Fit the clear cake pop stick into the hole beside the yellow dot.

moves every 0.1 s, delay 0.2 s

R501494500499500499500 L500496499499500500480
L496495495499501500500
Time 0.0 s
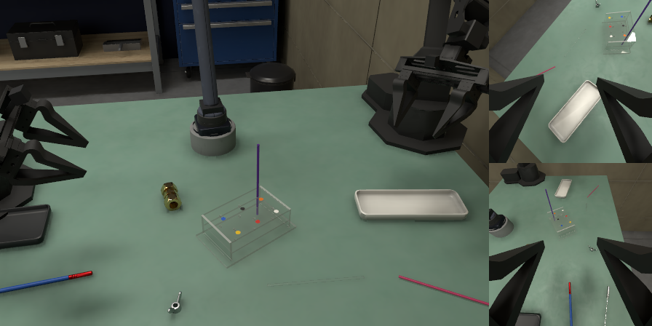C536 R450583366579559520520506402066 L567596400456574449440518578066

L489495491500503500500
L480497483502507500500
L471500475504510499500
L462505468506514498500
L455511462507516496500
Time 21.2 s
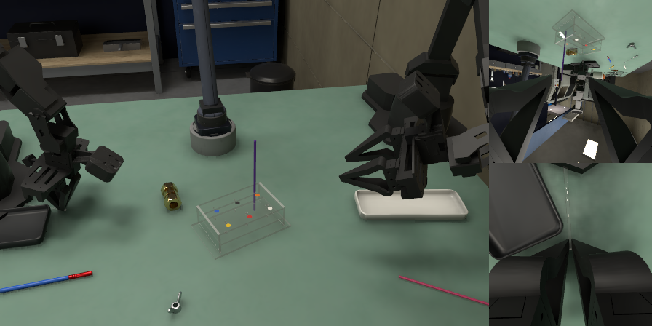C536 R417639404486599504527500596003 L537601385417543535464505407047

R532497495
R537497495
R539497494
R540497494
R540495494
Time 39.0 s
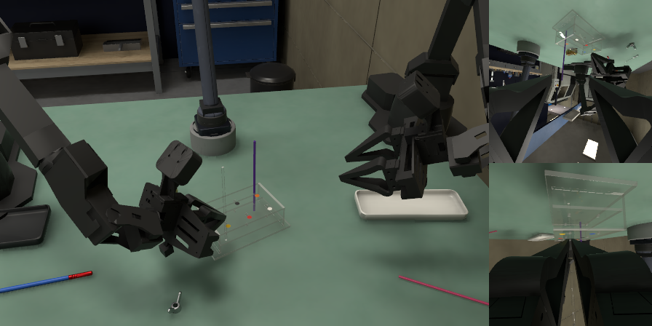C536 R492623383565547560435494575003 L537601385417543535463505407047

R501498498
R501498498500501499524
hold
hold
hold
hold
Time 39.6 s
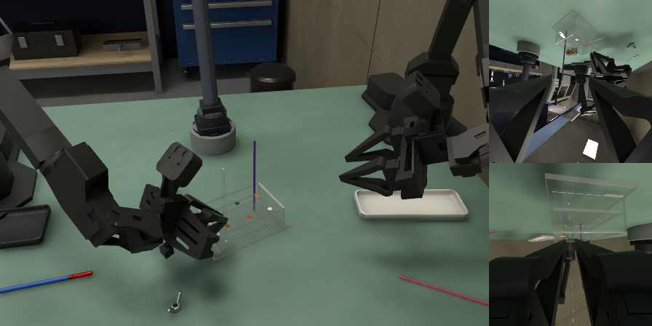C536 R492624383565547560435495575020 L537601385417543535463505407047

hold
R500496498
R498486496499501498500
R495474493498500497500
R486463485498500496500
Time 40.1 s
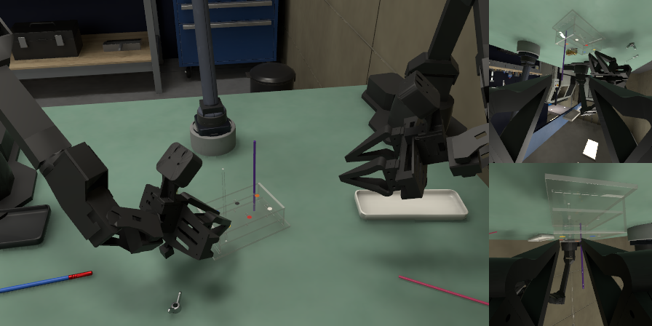C536 R492624383565547560435494576027 L537601385417543535463505407047

R478452478497500495500
R471444470
R468443468496500495500
R472449472
R479456479496500496500
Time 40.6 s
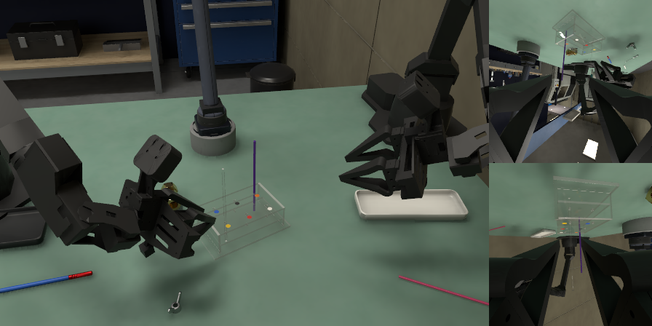C536 R484615376565546560435494576027 L537601385417543535463505407047

R488465486
hold
hold
hold
hold
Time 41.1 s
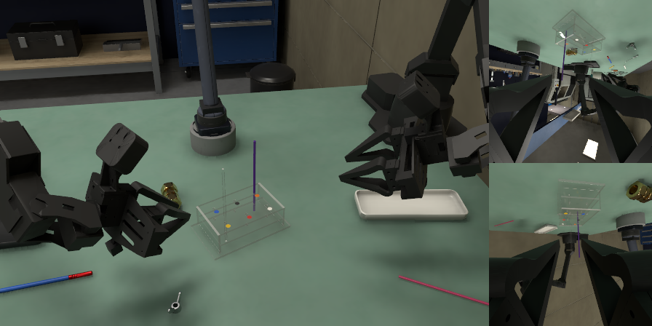C536 R479609371565546560435495576027 L537601385417543535463505407047

R501479498
hold
hold
hold
hold
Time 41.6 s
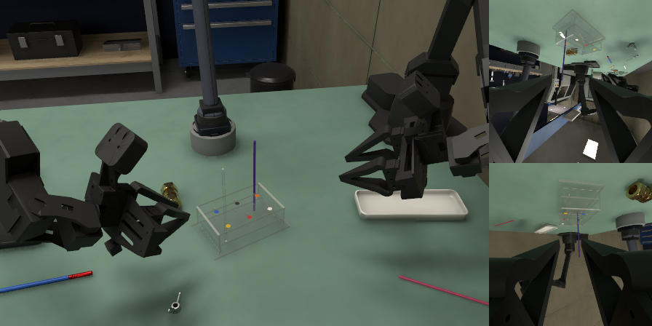C536 R478609371565546560435495576027 L537601385417543535463505407047

hold
hold
hold
hold
hold
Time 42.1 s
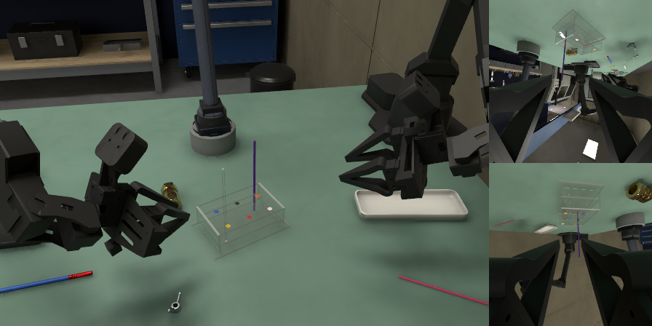C536 R478609371565546560435495576027 L537601385417543535463505407047

done
